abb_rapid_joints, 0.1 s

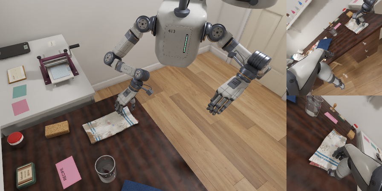R joints 25 40 -50 123 7 -108 93, 391 -192 44, 1 1 -100, 73 -69 0, 45, tips 15 16 124, 21 76 126, 4 77 125, -13 77 121, -27 79 110. L joints 31 59 -4 116 85 -92 -12, 398 240 236, 0 1 -100, -69 72 1, 96, tips 15 12 123, 21 -106 124, 4 -106 125, -13 -107 122, -28 -104 102. Torso joints 545. Camera 1009 53 826, -69 -17 -71, -25 97 1
T_ROB_R: MoveAbsJ [24.7,40.2,-50.1,122.8,7.5,-107.6,92.9], vmax, fine, tool0;
T_ROB_R: g_MoveTo 45.3;
T_ROB_R: Set_thumb [14.8,16.5,124.3];
T_ROB_R: Set_index [21.2,76.3,125.7];
T_ROB_R: Set_middle [3.9,77.2,125.0];
T_ROB_R: Set_ring [-12.7,77.1,121.3];
T_ROB_R: Set_little [-27.5,79.5,109.6];
T_ROB_L: MoveAbsJ [30.9,58.9,-3.6,116.5,84.8,-92.2,-11.6], vmax, fine, tool0;
T_ROB_L: g_MoveTo 96.0;
T_ROB_L: Set_thumb [15.1,12.0,123.1];
T_ROB_L: Set_index [21.1,-105.7,124.2];
T_ROB_L: Set_middle [4.0,-106.2,125.3];
T_ROB_L: Set_ring [-12.5,-106.9,121.5];
T_ROB_L: Set_little [-28.1,-104.4,102.2];
Set_torso [545.0];

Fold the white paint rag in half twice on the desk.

T_ROB_R: MoveAbsJ [23.1,39.7,-51.2,120.2,5.6,-104.5,93.7], vmax, fine, tool0;
T_ROB_R: Set_thumb [15.0,17.1,124.2];
T_ROB_R: Set_index [21.2,76.5,125.7];
T_ROB_R: Set_middle [3.9,77.2,124.9];
T_ROB_R: Set_ring [-12.7,77.2,121.3];
T_ROB_R: Set_little [-27.4,79.6,109.5];
